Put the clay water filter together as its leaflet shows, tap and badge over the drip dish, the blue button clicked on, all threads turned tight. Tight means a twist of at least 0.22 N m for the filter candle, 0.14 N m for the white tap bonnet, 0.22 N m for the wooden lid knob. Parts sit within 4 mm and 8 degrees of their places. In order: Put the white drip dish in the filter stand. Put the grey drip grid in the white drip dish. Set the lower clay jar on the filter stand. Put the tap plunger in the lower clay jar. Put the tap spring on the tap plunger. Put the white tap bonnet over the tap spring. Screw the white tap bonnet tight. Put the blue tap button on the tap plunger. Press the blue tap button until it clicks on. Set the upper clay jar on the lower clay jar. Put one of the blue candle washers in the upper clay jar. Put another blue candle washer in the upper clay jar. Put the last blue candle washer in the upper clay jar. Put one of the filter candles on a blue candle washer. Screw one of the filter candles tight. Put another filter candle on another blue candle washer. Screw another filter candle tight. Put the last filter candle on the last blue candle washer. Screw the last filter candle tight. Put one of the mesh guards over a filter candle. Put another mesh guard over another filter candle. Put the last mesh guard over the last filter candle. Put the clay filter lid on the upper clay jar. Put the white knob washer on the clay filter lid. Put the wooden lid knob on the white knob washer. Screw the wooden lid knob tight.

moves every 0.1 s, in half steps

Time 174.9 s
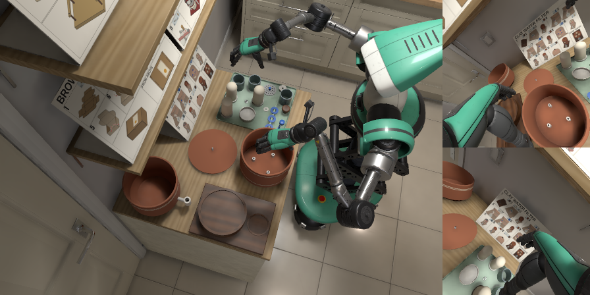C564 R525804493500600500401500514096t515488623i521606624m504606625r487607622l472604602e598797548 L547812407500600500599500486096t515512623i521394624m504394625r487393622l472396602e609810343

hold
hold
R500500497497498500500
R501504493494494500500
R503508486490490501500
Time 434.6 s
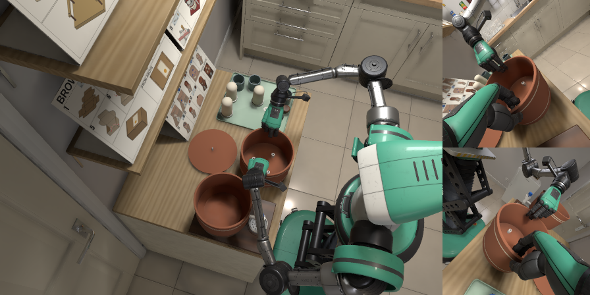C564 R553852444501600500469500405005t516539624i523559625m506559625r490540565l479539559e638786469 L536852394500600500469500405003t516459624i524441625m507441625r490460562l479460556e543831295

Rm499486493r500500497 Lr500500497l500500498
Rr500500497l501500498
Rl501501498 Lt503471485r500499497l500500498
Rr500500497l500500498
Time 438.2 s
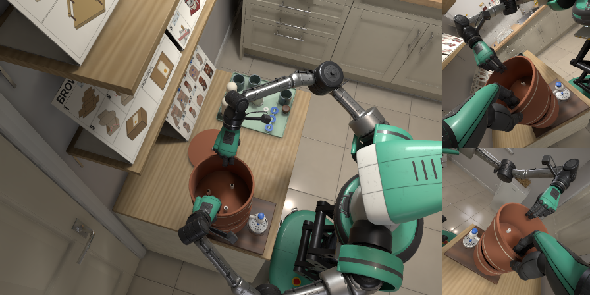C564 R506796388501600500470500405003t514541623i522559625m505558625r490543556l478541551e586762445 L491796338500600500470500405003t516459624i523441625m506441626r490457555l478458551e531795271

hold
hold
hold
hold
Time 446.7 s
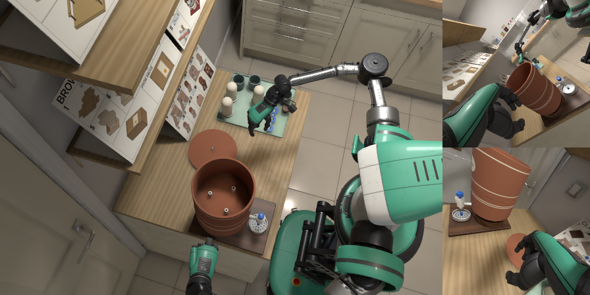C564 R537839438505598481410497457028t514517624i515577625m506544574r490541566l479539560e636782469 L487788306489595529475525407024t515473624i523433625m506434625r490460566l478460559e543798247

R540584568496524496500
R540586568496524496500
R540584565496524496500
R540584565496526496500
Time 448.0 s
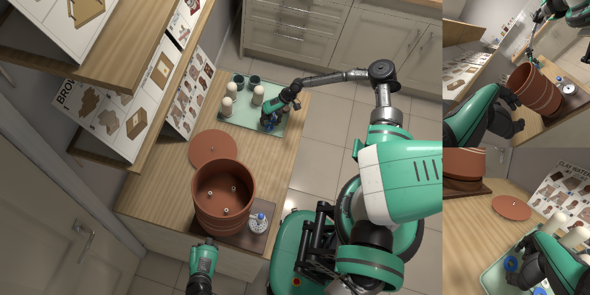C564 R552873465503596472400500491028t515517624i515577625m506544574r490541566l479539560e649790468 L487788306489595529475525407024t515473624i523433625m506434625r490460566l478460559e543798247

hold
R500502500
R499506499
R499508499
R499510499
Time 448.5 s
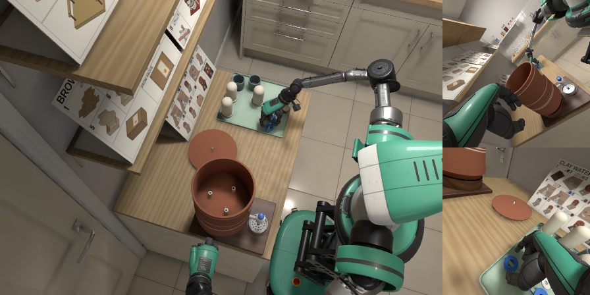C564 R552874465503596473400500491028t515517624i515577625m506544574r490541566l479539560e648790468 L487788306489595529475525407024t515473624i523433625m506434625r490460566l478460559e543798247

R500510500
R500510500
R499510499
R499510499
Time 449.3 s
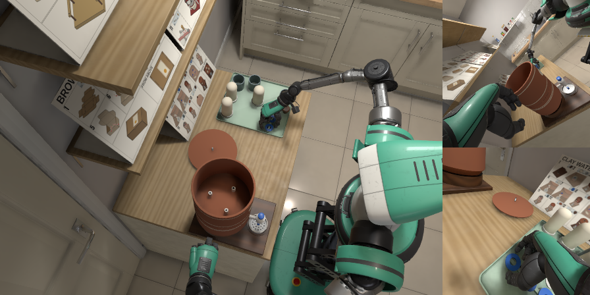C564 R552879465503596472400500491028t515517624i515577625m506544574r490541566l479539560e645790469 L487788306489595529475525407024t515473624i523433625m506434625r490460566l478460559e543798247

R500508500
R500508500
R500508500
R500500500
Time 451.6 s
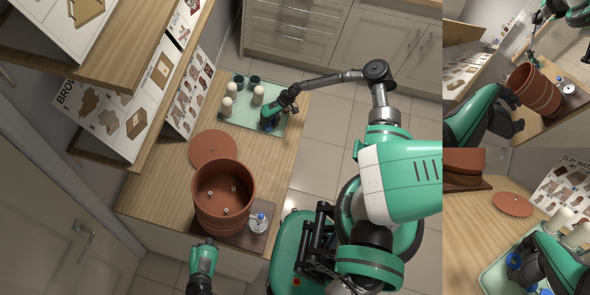C564 R551879464503596472400500491017t515524624i515569625m506543569r490540561l480539555e644791469 L487788306489595529475525407024t515473624i523433625m506434625r490460566l478460559e543798247

R500458500m500500497r500500497l500500498
R501430499
R500404500m500500497r500501497l500501498
R499390499
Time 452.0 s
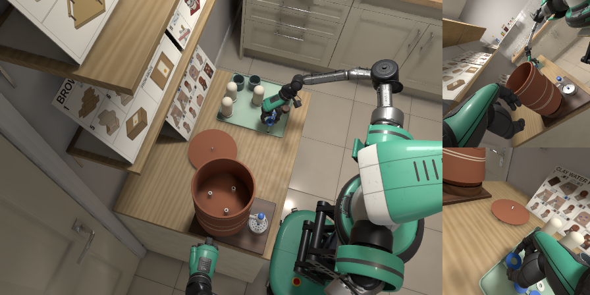C564 R551864464502596473400500491017t515524624i515569625m506544565r490541558l479540552e651790468 L487788306489595529475525407024t515473624i523433625m506434625r490460566l478460559e543798247

R496384496
R494386492m500501498r499501499l500501499
R489388483
R480392472
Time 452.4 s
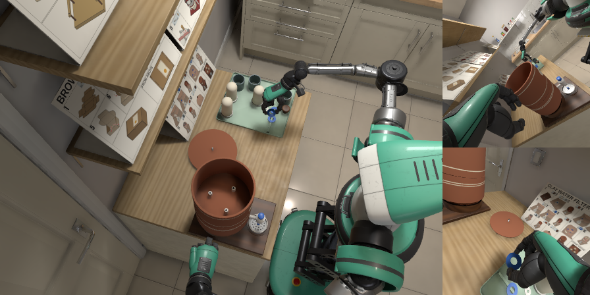C564 R550841462502596473400500492018t515524624i515569625m506544563r490542557l479541551e656789466 L487788306489595529475525407024t515473624i523433625m506434625r490460566l478460559e543798247

R470398456500508500500r500501499l500501499
R463408446500518500500
R456418434500526500500
R450430425500528500500
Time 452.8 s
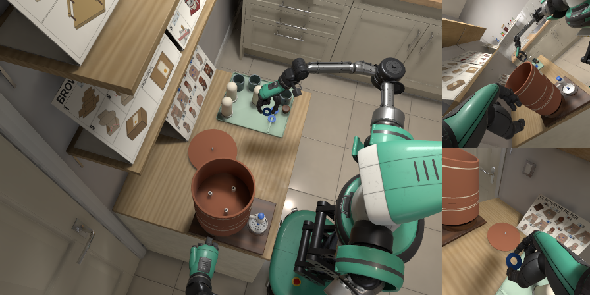C564 R542823450499596473400500505018t515524624i515569625m506545563r490542556l478542551e652787467 L487788306489595529475525407024t515473624i523433625m506434625r490460566l478460559e543798247

R448440417500530500500
R445448414499528501500
R443452412499528501500e424464506 Le501500499
R442454411500528500500e412454500
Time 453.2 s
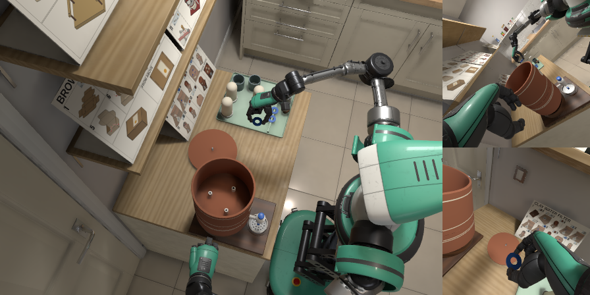C564 R531812433493596474403500524018t515524624i515569625m506545563r490542556l478542551e639782469 L487788306489595529475525407024t515473624i523433625m506434625r490460566l478460559e543798247

R443452412500528500500e408448493
R443454412499528501500
R443454412499528501500
R442452411500528500500
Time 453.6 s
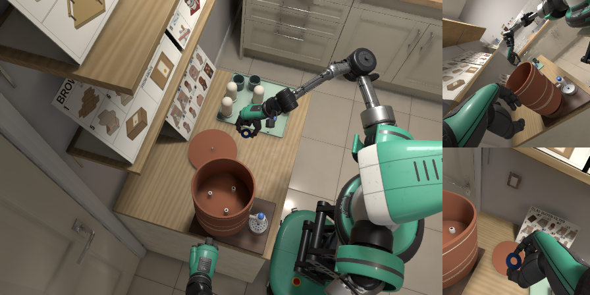C564 R519803415488596475409500542018t515524624i515569625m506545563r490542556l478542551e620771466 L487788306489595529475525407024t515473624i523433625m506434625r490460566l478460559e543798247

R442452411500528500500
R442454411500528500500e401438438
R445452411499528501500
R445452411500528503500
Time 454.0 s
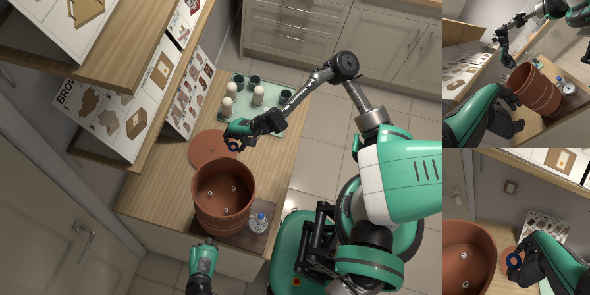C564 R509794399485596477418500557018t515524624i515569625m506545563r490542556l478542551e599759454 L487788306489595529475525407024t515473624i523433625m506434625r490460566l478460559e543798247

R443454410501528501500
R443458410501528501500
R442468408500530500500e428466385
R443486410500530500500e435474378
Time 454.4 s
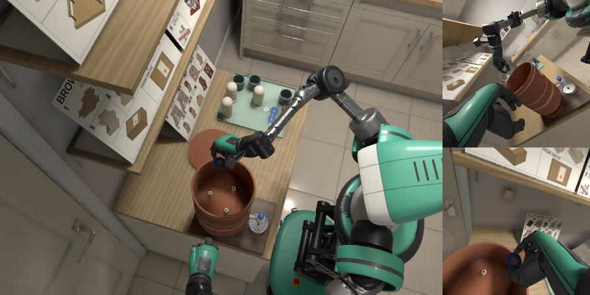C564 R495786378480596482434501575018t515524624i515569625m506545563r490542556l478542551e582752433 L487788306489595529475525407024t515473624i523433625m506434625r490460566l478460559e543798247

R450520419501526501500
R460552438500518503500
R477576466
R490578487
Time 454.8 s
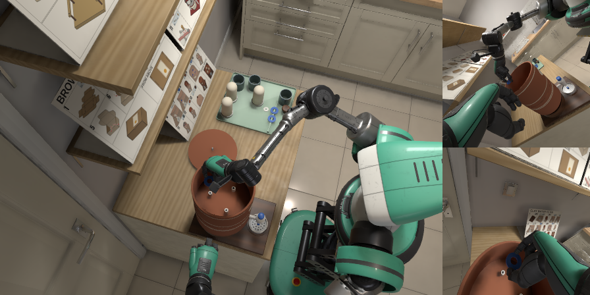C564 R488797367478596484442500582018t515524624i515569625m506545563r490542556l478542551e572754417 L487788305489595529475525407024t515473624i523433625m506434625r490460566l478460559e543798247

R499566499
R501548501500500500500e496512504
R503524500
hold
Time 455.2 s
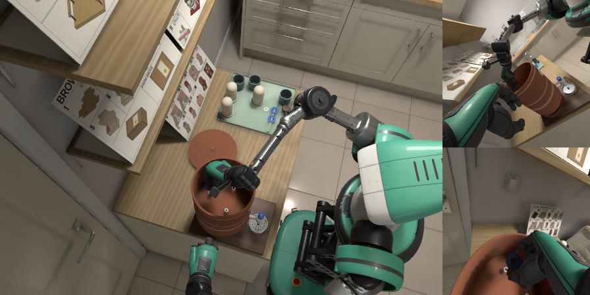C564 R488805367478596484442500582018t515524624i515569625m506545563r490542556l478542551e571757418 L487788306489595529475525407024t515473624i523433625m506434625r490460566l478460559e543798247

hold
hold
hold
R499528501
R500556500
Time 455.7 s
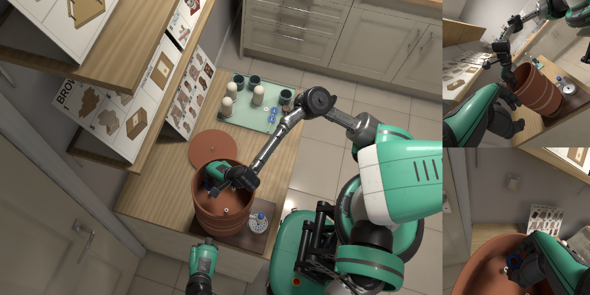C564 R488807367478596484442500582018t515524624i515569625m506545563r490542556l478542551e571758418 L487788306489595529475525407024t515473624i523433625m506434625r490460566l478460559e543798247

R500574500
R499570501
R500556500
R503538500e496510499
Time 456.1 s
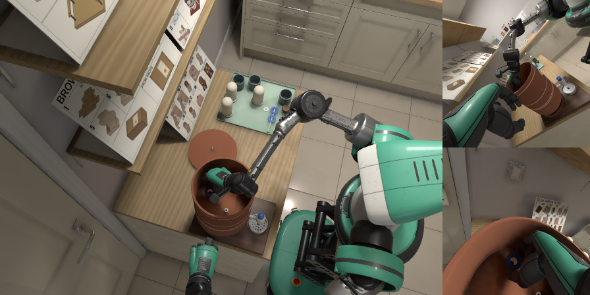C564 R488820367478596484442500582018t515524624i515569625m506545563r490542556l478542551e569764419 L487788306489595529475525407024t515473624i523433625m506434625r490460566l478460559e543798247

R503520500
hold
R500500500
hold
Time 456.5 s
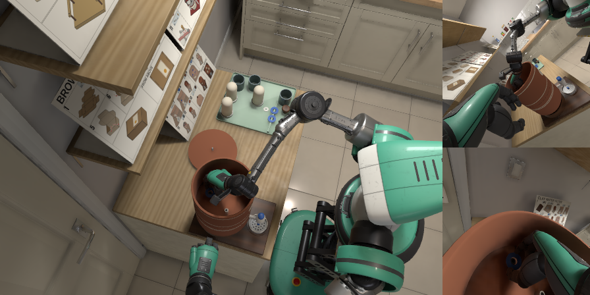C564 R488824367478596484442500582018t515524624i515569625m506545563r490542556l478542551e568764419 L487788305489595529475525407024t515473624i523433625m506434625r490460566l478460559e543798247

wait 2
R500500500
R499502501
R500504503
R500506503
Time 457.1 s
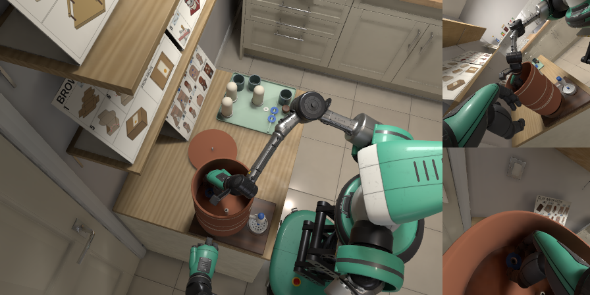C564 R488824367478596484442500582018t515524624i515569625m506545563r490542556l478542551e568765419 L487788306489595529475525407024t515473624i523433625m506434625r490460566l478460559e543798247

R499508501
R500510500
R501508499
R501508499
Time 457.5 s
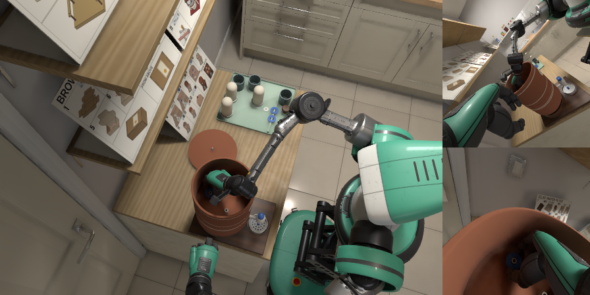C564 R488826367478596484442500582018t515524624i515569625m506545563r490542556l478542551e568766419 L487788306489595529475525407024t515473624i523433625m506434625r490460566l478460559e543798247

R500508500
R500510500
R501506501
hold
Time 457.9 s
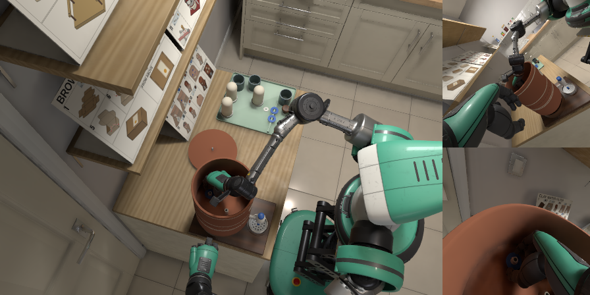C564 R488828367478596484442500582018t515524624i515569625m506545563r490542556l478542551e568767419 L487788306489595529475525407024t515473624i523433625m506434625r490460566l478460559e543798247

hold
hold
R500498500500498500500t500507499i501493499
R500498500500496500500t501500500i500499500
R500498500500498500500t500499500i500501500
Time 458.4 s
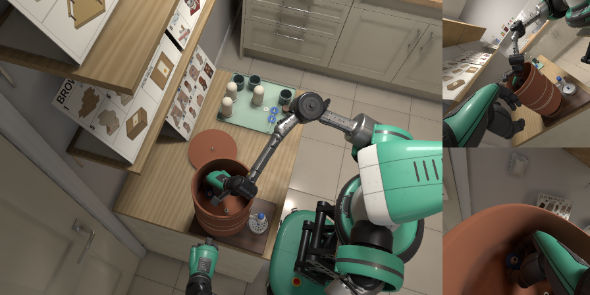C564 R488828367478596484441500581020t516523624i515570625m506545563r490542556l478542551e568766419 L487788306489595529475525407024t515473624i523433625m506434625r490460566l478460559e543798247

R500496500500502500500t500498500i500501500
R500488500t500498500i500502500
R501476499t500498500i500503500
R500452500t500496500i500505500m500499504r500500503l500499503
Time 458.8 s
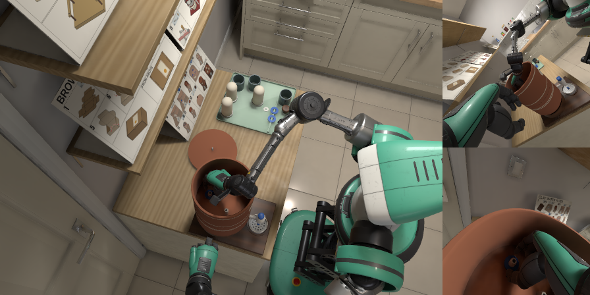C564 R488824367478596484442500581023t516520624i515573625m506544563r490542556l478542551e568766419 L487788306489595529475525407024t515473624i523433625m506434625r490460566l478460559e543798247

R500428500m500498507r500499504e511466497
R500404500i500503500m500498507r500497504l501498506
R500392500m500500506r500499505l500499503
R503390503m500501505
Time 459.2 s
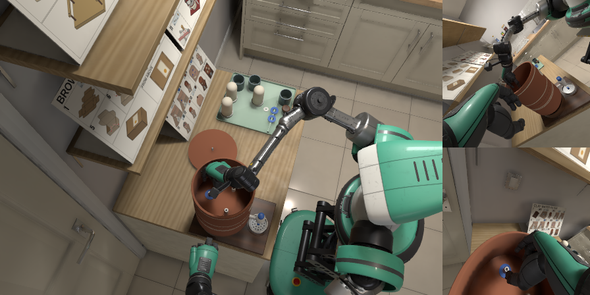C564 R488808367478596484442500581027t515517624i515577625m506542571r490540561l478540556e571759418 L487788306489595529475525407024t515473624i523433625m506434625r490460566l478460559e543798247

R506390508r500500504l500500502e520456494
R516398524r500500502
R525412542500496500500r500500502
R540450565500484500500l500500502
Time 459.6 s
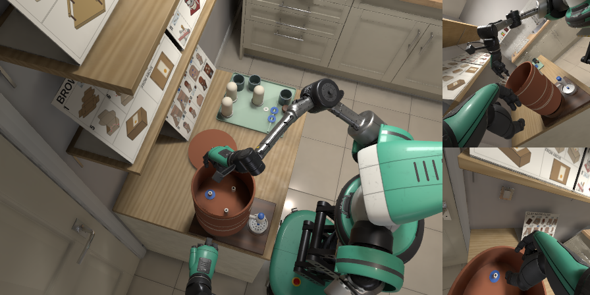C564 R491786373478596484440500580028t515517624i515577625m506543574r490540565l478540558e576751421 L487788305489595529475525407024t515473624i523433625m506434625r490460566l478460559e543798247

R550486581500472500500r500500501
R554522590499470499500l501500501e567520615
R555542589499474499500l501499501e571530607
R554552585499476499500e574538596
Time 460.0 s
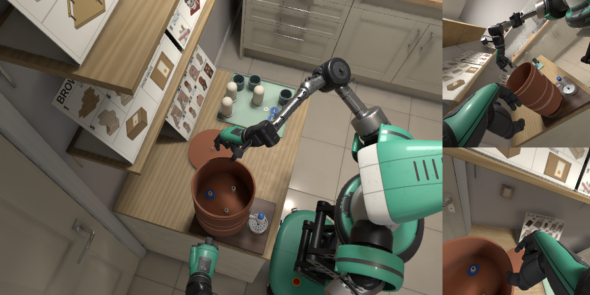C564 R502790391482596480426500567028t515517624i515577625m506543574r490540566l479539560e588754442 L487788306489595529475525407024t515473624i523433625m506434625r490460566l478460559e543798247

R552552581500476500500
R551554582501476499500
R552554583501478499500
R552554583499478499500
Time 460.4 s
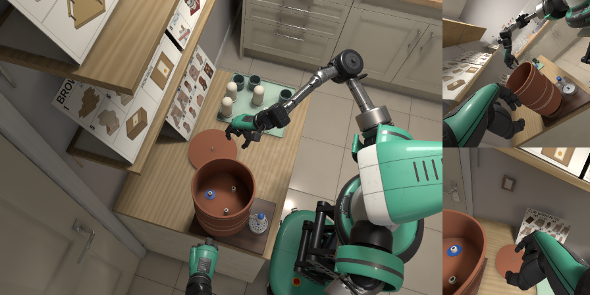C564 R513801408485596478416499554028t515517624i515577625m506543574r490540566l479539560e605764459 L487788305489595529475525407024t515473624i523433625m506434625r490460566l478460559e543798247

R552554583499476499500e595552549
R552554583499476499500e598546538
R551554582500478500500
R551554582500478500500
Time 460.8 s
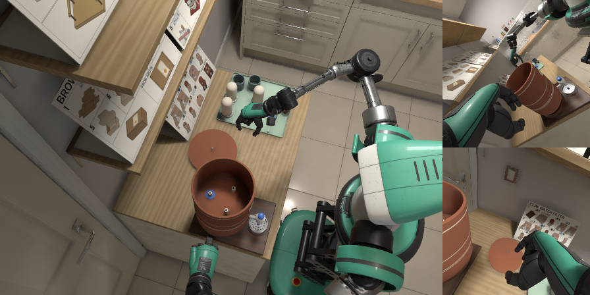C564 R522811423489596475409500541028t515517624i515577625m506543574r490540566l479539560e625775468 L487788306489595529475525407024t515473624i523433625m506434625r490460566l478460559e544798247

R551554582500478500500
R552554583499476499500
R552554583500476500500
R552552583500476500500
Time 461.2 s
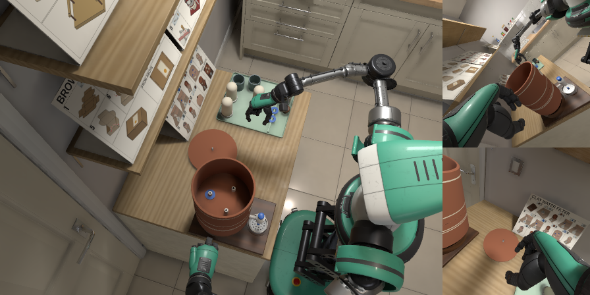C564 R533822440493596473403500526028t515517624i515577625m506543574r490540566l479539560e642784469 L487788306489595529475525407024t515473624i523433625m506434625r490460566l478460559e544798247

R551552582501478499500
R551554582501478499500
R551556582500478500500
R551560579500476500500
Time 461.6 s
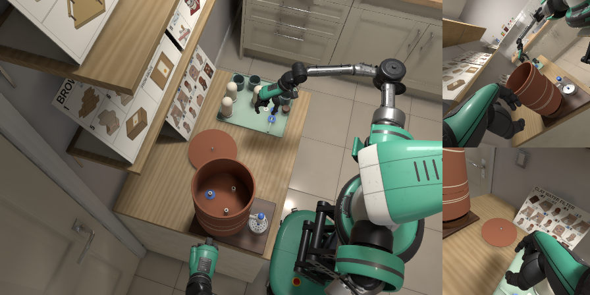C564 R544835459498596472400500509028t515517624i515577625m506543574r490540566l479539560e653788467 L487788306489595529475525407024t515473624i523433625m506434625r490460566l478460559e544798247

R548564576500476500500
R544574569500476500500
R538582561501476499500
R530592547503484500500
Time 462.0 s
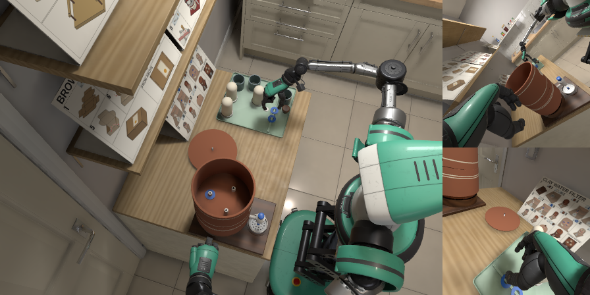C564 R553850472503596472400500492028t515517624i515577625m506543574r490540566l479539560e655789466 L487788306489595529475525407024t515473624i523433625m506434625r490460566l478460559e544798247

R521596535
R516594521
R507582510
R503564503
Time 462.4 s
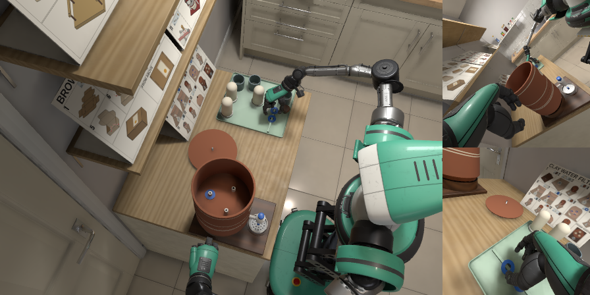C564 R555869476503596473400500491028t515517624i515577625m506543574r490540566l479539560e651790468 L487788306489595529475525407024t515473624i523433625m506434625r490460566l478460559e544798247

R500546500
R500524500
R501508499500500500500
R501500499
hold
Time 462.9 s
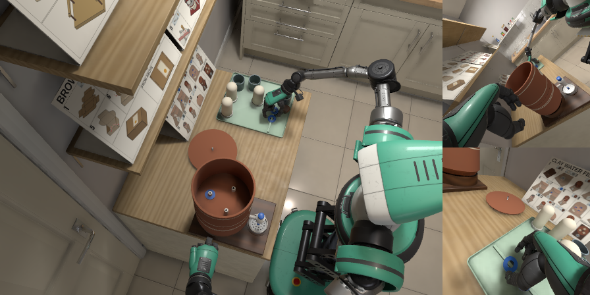C564 R556873476503596473400500491028t515517624i515577625m506543574r490540566l479539560e648790468 L487788306489595529475525407024t515473624i523433625m506434625r490460566l478460559e544798247

hold
R500514497
R501528496
R503530497
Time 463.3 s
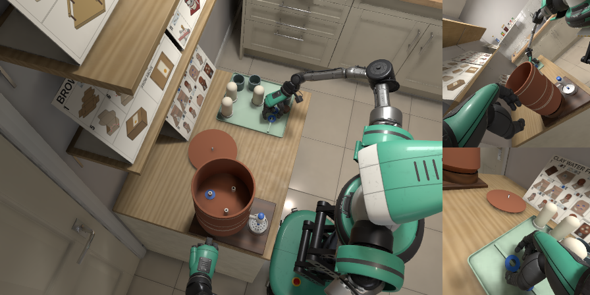C564 R556877476503596473400500491028t515517624i515577625m506543574r490540566l479539560e647791468 L487788306489595529475525407024t515473624i523433625m506434625r490460566l478460559e544798247

R500520500t500503500i500497500
R500510500t500505500i500495500
R500504500i500495500
R500502500t500504500i500495500
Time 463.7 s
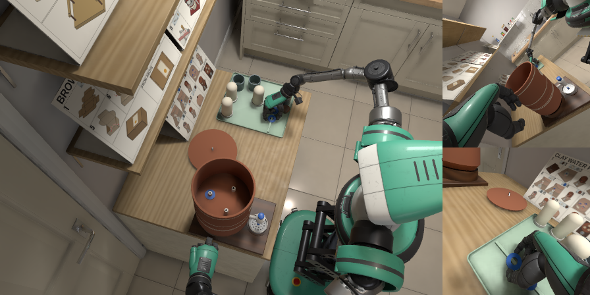C564 R556879476503596473400500491021t516522624i515572626m506543574r490540566l479539560e646791468 L487788306489595529475525407024t515473624i523433625m506434625r490460566l478460559e544798247

Rt500503500i500495500
Rt500503500i500495500
Rt499501500i500497500
Rt500507499i501492498m500500499r500500499l500501498
R500496500t501513497i502488496m500500497r500500497l501500497
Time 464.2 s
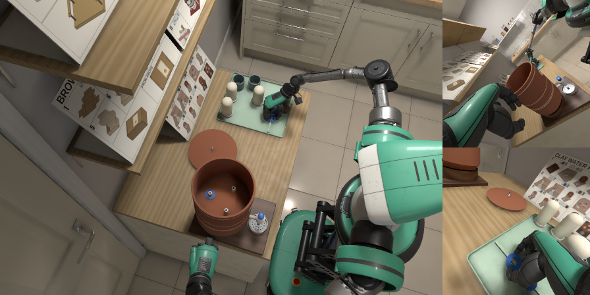C564 R556879476503596473400500491018t515523624i515569625m506543573r490540565l479539559e646791468 L487788306489595529475525407024t515473624i523433625m506434625r490460566l478460559e544798247

R500486500t501514496i502487496l501500497
R500458500t501516497i501487497m500500497r500500497l501500497
R500428500t501515497i501486497m500500497r500500497
R501402499t501514497m500500497l500500498
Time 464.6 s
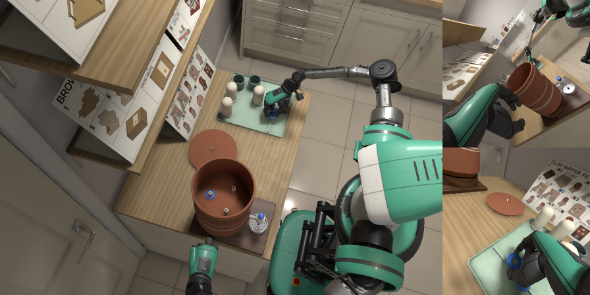C564 R556869476503596473400500491017t515524624i515569625m506544569r490540561l479539555e649790468 L487788306489595529475525407024t515473624i523433625m506434625r490460566l478460559e544798247

R500390497m500500497r500500497l500500498
R499384496
R494384492m500500497r500501497l500501498
R489386480
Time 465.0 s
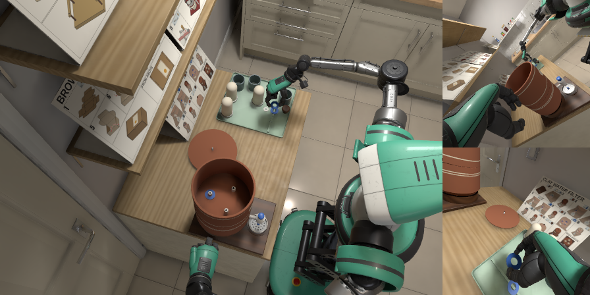C564 R555846475502596473400500491017t515524624i515569625m506544566r490541558l479540553e656788466 L487788306489595529475525407024t515473624i523433625m506434625r490460566l478460559e544798247

R483390466m500500497l500501498
R476398451m500501498r499501498
R470408436500500497500
R465422422499500496500
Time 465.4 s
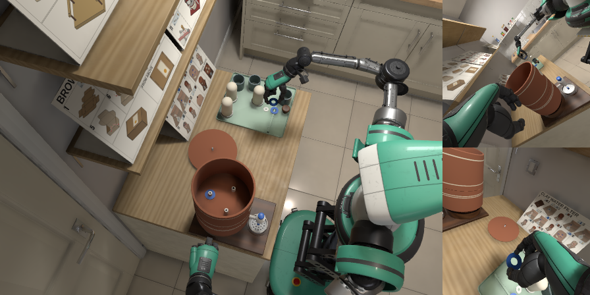C564 R550826464503596473400501491017t515524624i515569625m506544563r490542556l478541551e656787466 L487788306489595529475525407024t515473624i523433625m506434625r490460566l478460559e544798247

R462434414499500496500m500501499r500502499l500501499
R458446407499498496500
R456452402
R456456400500500497500
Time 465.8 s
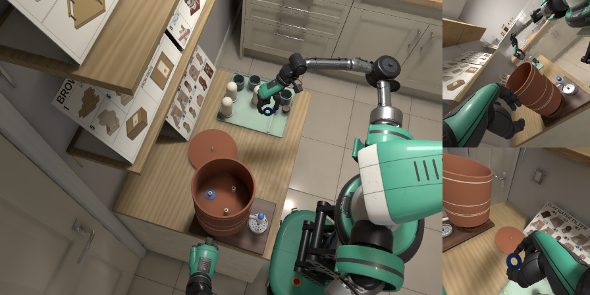C564 R542815444506596473401504491018t515524624i515569625m506545563r490543556l478542551e647785468 L487788306489595529475525407024t515473624i523433625m506434625r490460566l478460559e544798247

R458456401500500497500e436474507 Le501500499
R456454402500500497500
R456454402500500497500
R456458400
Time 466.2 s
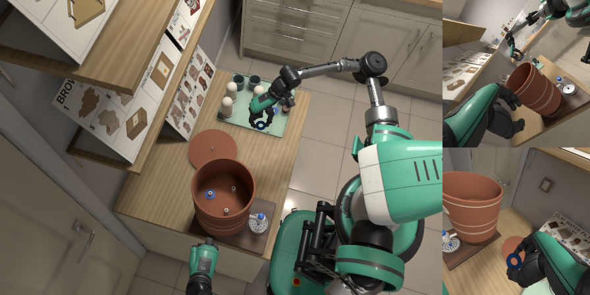C564 R533806424509596473401506491018t515524624i515569625m506545563r490543556l478542551e633779469 L487788306489595529475525407024t515473624i523433625m506434625r490460566l478460559e544798247

R455456401500500497500
R455456401e415460480
R458456401500500497500e415454472
R458454401
